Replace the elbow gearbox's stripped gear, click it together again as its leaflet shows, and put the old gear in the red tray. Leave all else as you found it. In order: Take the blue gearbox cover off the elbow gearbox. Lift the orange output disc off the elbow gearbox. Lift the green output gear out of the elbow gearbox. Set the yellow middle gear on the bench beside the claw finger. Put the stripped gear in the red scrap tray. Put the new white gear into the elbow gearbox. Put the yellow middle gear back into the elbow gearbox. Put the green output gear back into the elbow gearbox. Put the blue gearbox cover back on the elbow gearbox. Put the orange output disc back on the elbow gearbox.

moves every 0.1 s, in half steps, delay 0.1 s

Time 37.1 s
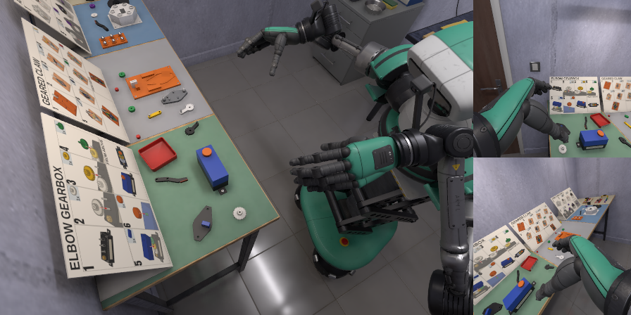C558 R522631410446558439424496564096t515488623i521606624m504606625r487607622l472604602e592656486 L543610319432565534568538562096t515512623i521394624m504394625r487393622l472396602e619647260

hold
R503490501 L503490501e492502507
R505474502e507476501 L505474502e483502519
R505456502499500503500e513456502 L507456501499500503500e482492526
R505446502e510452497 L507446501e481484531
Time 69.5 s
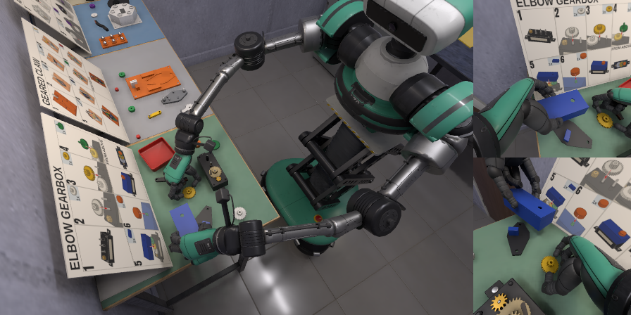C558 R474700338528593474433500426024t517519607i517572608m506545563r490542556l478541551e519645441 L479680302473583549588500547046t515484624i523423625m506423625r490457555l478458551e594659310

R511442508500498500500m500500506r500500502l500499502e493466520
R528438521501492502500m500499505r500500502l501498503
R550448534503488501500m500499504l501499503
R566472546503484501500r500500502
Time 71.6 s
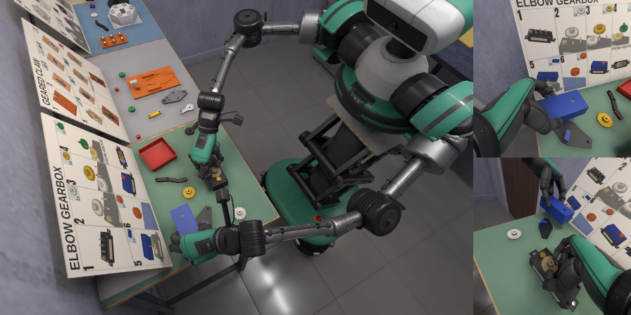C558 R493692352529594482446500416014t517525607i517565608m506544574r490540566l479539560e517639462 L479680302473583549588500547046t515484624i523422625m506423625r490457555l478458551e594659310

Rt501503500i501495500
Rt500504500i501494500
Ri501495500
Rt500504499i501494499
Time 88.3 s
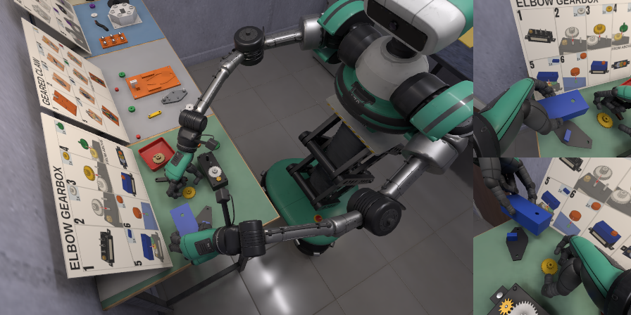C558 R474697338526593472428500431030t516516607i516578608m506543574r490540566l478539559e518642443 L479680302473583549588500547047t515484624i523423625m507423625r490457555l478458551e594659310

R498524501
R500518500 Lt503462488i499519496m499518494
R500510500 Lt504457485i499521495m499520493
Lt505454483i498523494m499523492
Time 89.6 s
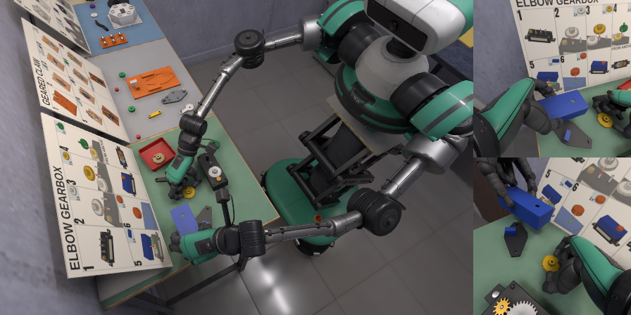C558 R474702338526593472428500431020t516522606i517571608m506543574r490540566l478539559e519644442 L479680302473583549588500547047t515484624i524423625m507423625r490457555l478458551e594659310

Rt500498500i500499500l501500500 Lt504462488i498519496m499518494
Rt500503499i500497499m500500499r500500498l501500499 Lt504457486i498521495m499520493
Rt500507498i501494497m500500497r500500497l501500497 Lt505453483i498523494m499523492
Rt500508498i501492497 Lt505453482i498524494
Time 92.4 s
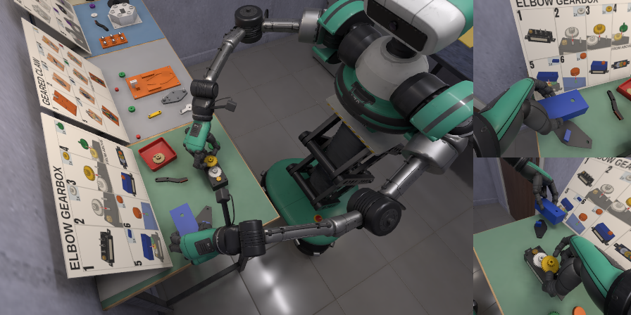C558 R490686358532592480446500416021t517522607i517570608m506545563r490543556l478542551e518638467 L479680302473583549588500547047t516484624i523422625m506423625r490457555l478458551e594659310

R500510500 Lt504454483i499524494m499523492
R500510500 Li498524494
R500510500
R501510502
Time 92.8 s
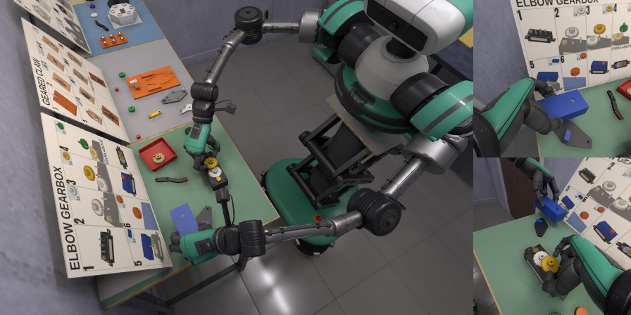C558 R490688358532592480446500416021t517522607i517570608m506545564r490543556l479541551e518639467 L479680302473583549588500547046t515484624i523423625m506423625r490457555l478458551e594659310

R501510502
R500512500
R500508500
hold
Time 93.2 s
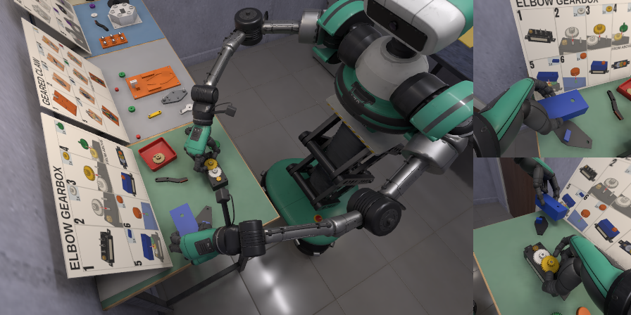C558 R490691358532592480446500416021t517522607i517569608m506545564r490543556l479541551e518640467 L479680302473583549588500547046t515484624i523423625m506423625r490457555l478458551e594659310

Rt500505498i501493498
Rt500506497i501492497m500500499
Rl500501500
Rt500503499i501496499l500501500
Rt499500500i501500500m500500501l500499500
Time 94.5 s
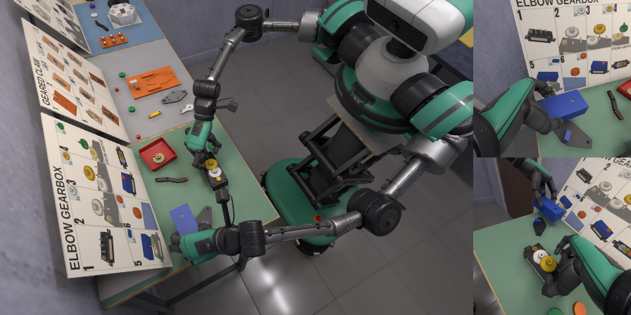C558 R490686360530593479443500418030t516516607i516578608m506544568r490541559l478541554e518638470 L479680302473583549588500547046t515484624i523423625m506423625r490457555l478458551e594659310

R506494565509528509500r500500504l501499504
R506498565509528509500m500500502
R505510563509528509500r500500502
R507522562509528509500
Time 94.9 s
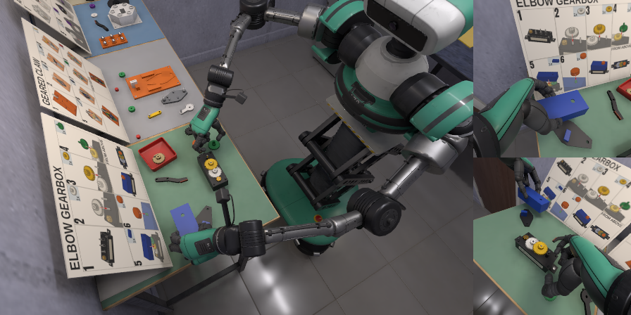C558 R491685373520596480427500431030t516516607i516578608m506544574r490540565l479539559e522633482 L479680302473583549588500547046t514484624i523423625m507423625r490457555l478458551e594659310

R506534549507522505500 Lt503462488i499519496m499519494
R503544530504514503500 Lt503466491i499517497m499517495
R500536513503506501500 Lt503465490
Lt504460488i498520496m499520494
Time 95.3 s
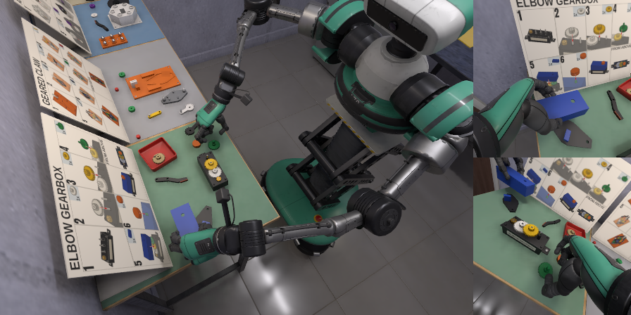C558 R491692384512598482417500444030t516516607i516578608m506543574r490540566l479539559e526635489 L479680302473583549588500547047t514484624i524423625m507422625r490457555l478458551e594659310

Lt505456485i498522495m499522493
Lt505453482i498524494m499523491
hold
R500508500 Lm499523492
R500520500 Lt506453482
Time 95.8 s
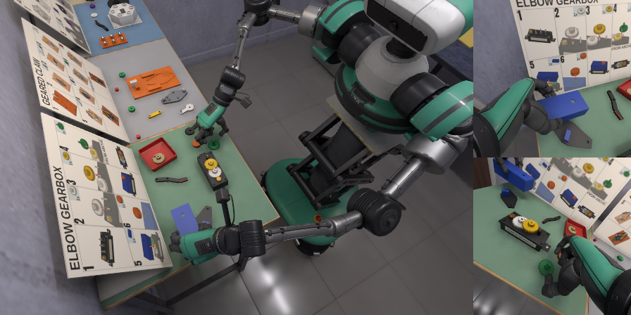C558 R491694384512598482417500445030t516516607i516578608m506543574r490540566l479539559e526635489 L479680302473583549588500547046t514484624i524423625m507423625r490457555l478458551e594659310

R501528502
R501530502 Lt505458485i497521495m499521493
R500526500 Lt505465490i498517497m499517495
R502518499e498500496 Lt505466491
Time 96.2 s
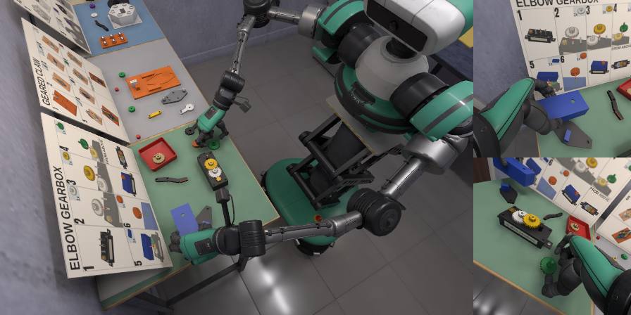C558 R491699385512598482417500445030t516516607i516578608m506543574r490540566l479539559e526637489 L479680302473583549588500547046t514484624i524423625m507423625r490457555l478458551e594659310

R502510499 Lt504464490
R500502500 Lt504460487i498520496m499520494
Lt504456484i498522495m499522493
Lt505453482i497524494m498523492
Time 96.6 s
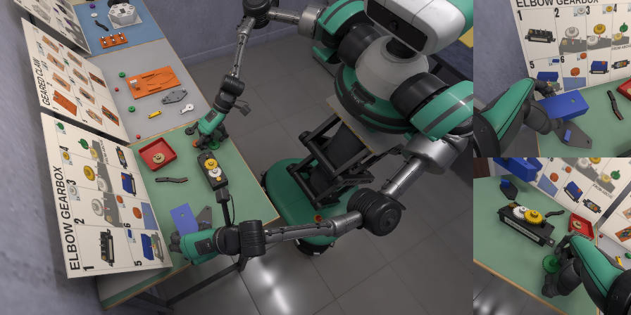C558 R491702384512598482417500445030t516516607i516578608m506543574r490540566l479539559e525638488 L479680302473583549588500547047t516484624i524423625m507423625r490457555l478458551e594659310

Rt500501500i500499500
Rt501505500i501495500
Ri500495500 Lm500523492
Rt501505499i501495499
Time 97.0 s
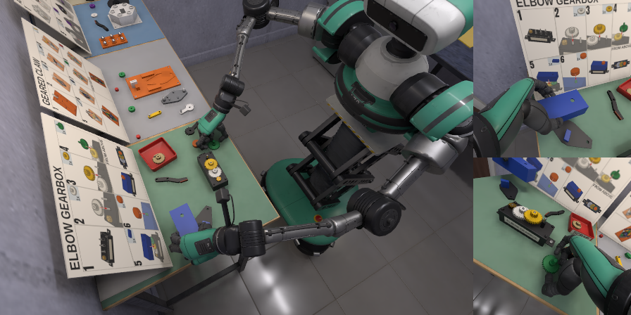C558 R491702384512598482417500445026t516519607i517575608m506543574r490540566l479539559e525638488 L479680302473583549588500547046t516484624i522422625m506423625r490457555l478458551e594659310

Ri500495500
Ri500495500
Rt500501500i500495500
Rt499500500i500498499
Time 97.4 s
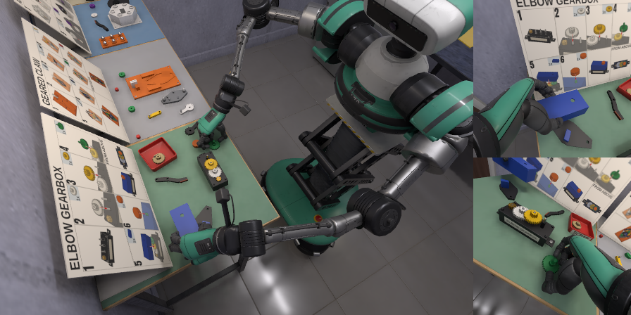C558 R491702384512598482417500445020t517521606i517570608m506543574r490540566l479539559e525637488 L479680302473583549588500547046t516484624i523422625m507423625r490457555l478458551e594659310

Rt500502499i501498498m500500498r500500498l500501498
Rt500504499i501496499m500500497r500500497
Rt501505499i501495499m500500497r500500497l500500497 Lt504454483i499524494
Rt500506499i500494499m500500497r500500497l500500498
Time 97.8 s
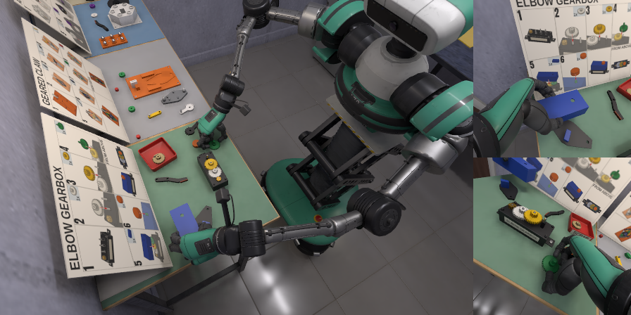C558 R491702384512598482417500445020t517522607i517570607m506543572r490540564l479540558e525637488 L479680302473583549588500547046t516484624i523422625m507423625r490457555l478458551e594659310

Rt500506498i501493498m500500497r500500497l500500498
Rt500507498i501492498m500500497l501501498 Lt503462488i498519496m499519494
R501496502t500508497i501492497m500500497r500501498l501501498 Lt502466491i498517497m499517495
R501488502
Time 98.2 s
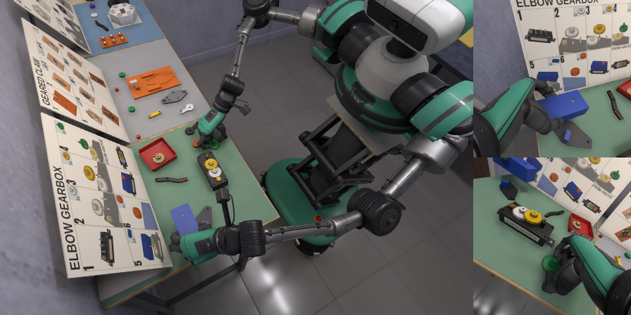C558 R491701384512598482417500445020t517522607i517570608m506543568r490540561l479540555e525637488 L479680302473583549588500547047t515484624i524423625m507423625r490457555l478458551e594659310

R500468500t500509497i502490497m500500497r500501498l500501498
R501444497 Lt503462488i499519496m499518494
R499430485500492500500t500510497i502489496m500501498r500501498l500501498 Lt504457485i498521495m499521493
R494430469500482500500 Lt505454483i498523494m499523492
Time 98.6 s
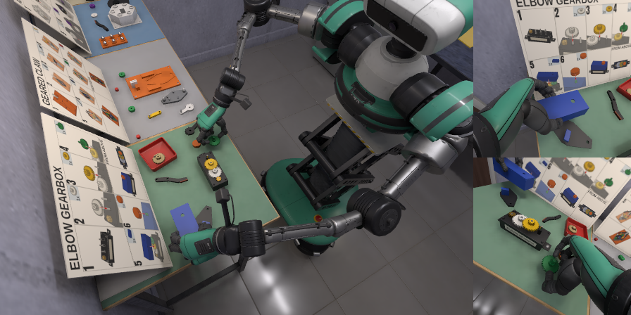C558 R491693384512598482417500444020t517522607i517570609m506543565r490541558l479541553e526636489 L479680302473583549588500547047t515484624i524423625m507423625r490457555l478458551e594659310

R489448456500474500500t500510496m500501498r499501498 Lt505453482
R487472448500468500500
R486488441500466500500e476492444
R487498443500468500500
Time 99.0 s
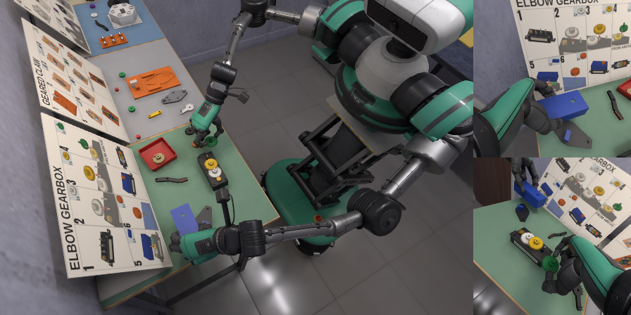C558 R489684374515598485430500428020t517522607i517570609m506545563r490542557l479542552e522633483 L479680302473583549588500547046t515484624i524423625m507423625r490457555l478458551e594659310

R489502451500472500500
R492504461500478500500 Lt505458486i498521495m499521493
R496502477498486501500 Lt504466491i498517497m499517495
hold
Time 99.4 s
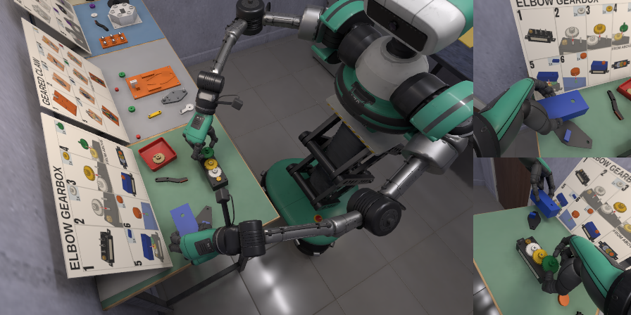C558 R487685364518598489445501416020t517522607i517570609m506545563r490542557l478542552e518633471 L479680302473583549588500547047t515484624i524423625m507423625r490457555l478458551e594659310

R500500500
Lt503464490
Lt504458486i499521495m499520493
R500500500 Lt504454483i499524494m499523492
R497502499 Lt504453482i498524494
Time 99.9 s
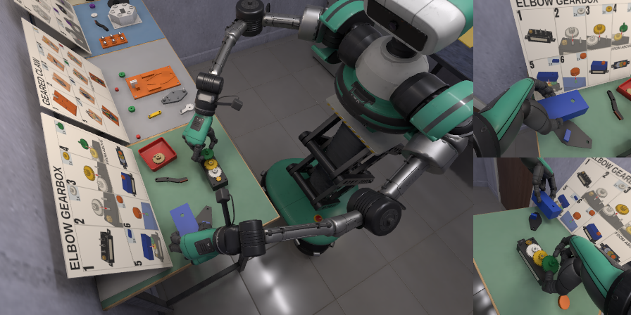C558 R487685364518598488446500416020t517522607i517570609m506545563r490542557l478542552e518634470 L479680302473583549588500547047t515484624i523423625m506423625r490457555l478458551e594659310

R497504499
R500508500
R502510499
R501510502
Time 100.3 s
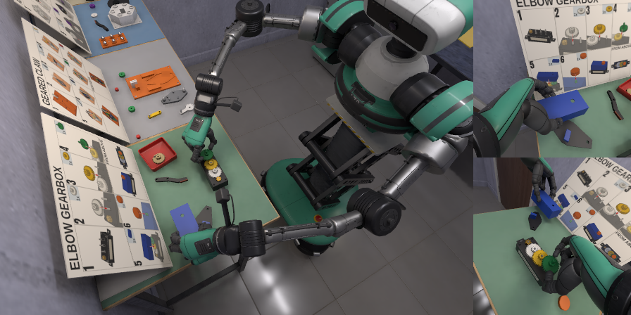C558 R487686364518598488446500416020t517522607i517570609m506545563r490542557l478542552e518634470 L479680302473583549588500547046t515484624i523423625m506423625r490457555l478458551e594659310

R500514500
R499496498
hold
hold
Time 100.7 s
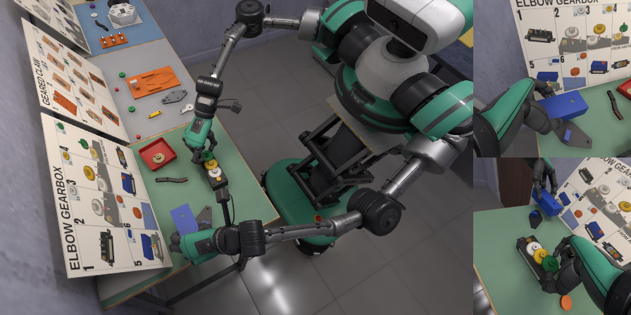C558 R487687364518598488446500416020t517522607i517570609m506545563r490542557l478542552e518635470 L479680302473583549588500547046t515484624i523423625m506423625r490457555l478458551e594659310

hold
hold
hold
R500502500
R500506500
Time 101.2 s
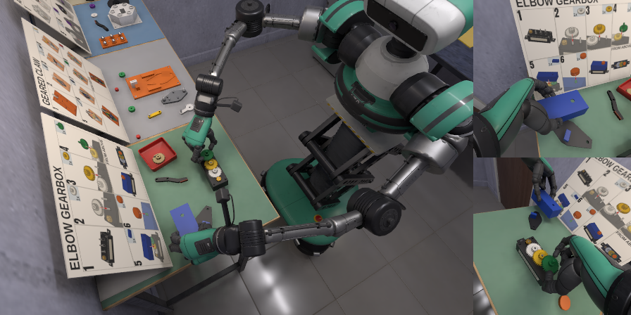C558 R487686364518598488446500416020t517522607i517570609m506545563r490542557l478542552e518634470 L479680302473583549588500547046t515484624i523423625m506423625r490457555l478458551e594659310

R500510500
R500512500t500507497i501492496r500501499l500500499
R500512500t500506498i501493497
Rt500505498i501494497
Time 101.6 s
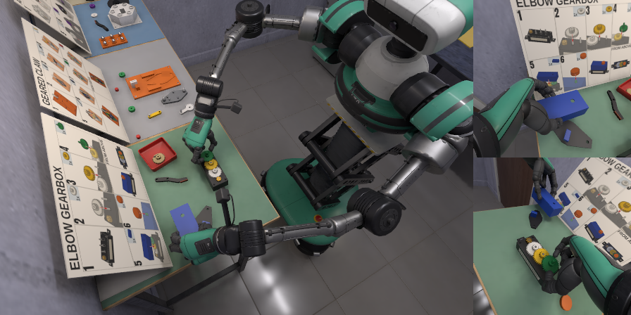C558 R487688364518598488446500416020t517522607i517570608m506545563r490543556l478542551e518635470 L479680302473583549588500547046t515484624i523423625m506423625r490457555l478458551e594659310

Rt499504498i501495498
Rt499506498i501494498
hold
Rt500505498i501495498 L501494502
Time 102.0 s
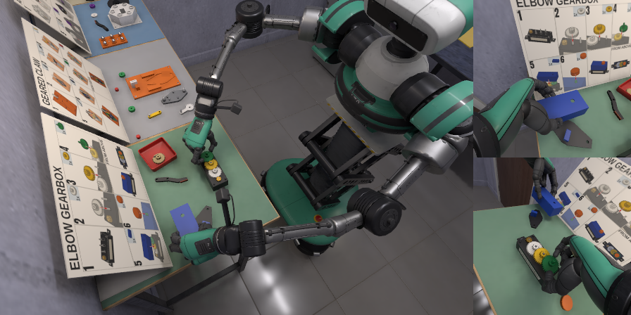C558 R487689364518598488446500416020t517522607i517570608m506545563r490543556l478542551e518635470 L479680302473583549588500547046t515484624i523423625m506423625r490457555l478458551e594659310

Rt500501500i500498500 L504472511
R500500500t500499500i500501500 L506452528
R500498500t500498500i500502500 L513448557
R500494500t500497500i500503500 L521458580
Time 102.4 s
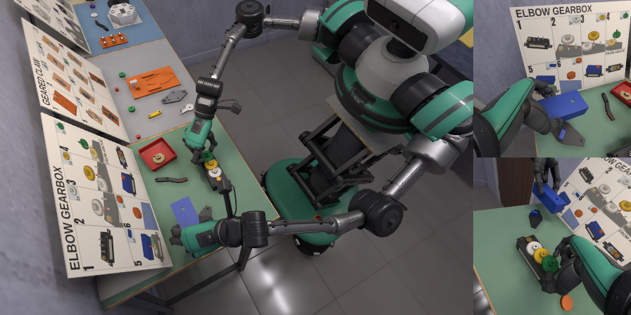C558 R487689364518598488446500416021t517521607i517570608m506545563r490543556l478542551e518635470 L480673306473583549588501548046t515484624i523423625m506423625r490457555l478458551e595659309

R502486499t499497500i499504500m500499503r500499502l500499501 L526472593501500502500
R498480505t499499500m500500506r500497503l501498505 L527486599
R488484525498498496500t499500499m500500506r500499505l500499504 L528496601
R475492550495498491500m500500506r500499503l501498504 L526498602
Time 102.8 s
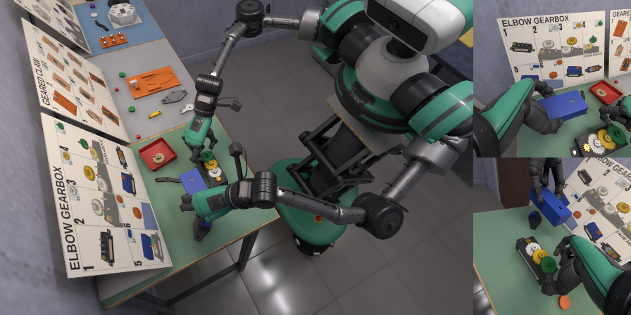C558 R486686365518598488446500416026t517519607i516574608m506544567r490541558l478540554e518635470 L485668326472582549588502548046t515484624i523423625m506423625r490457555l478458551e598664309

R465502569493498488500m500499505r500500502l501499504 L526502602
R460508577491498487500m500499504r500500502l501499504 L524502598501502502500
R466530567493498488500r500500502 L521508584
R475550550495498491500r500500502e511516519 L517514564e502514512
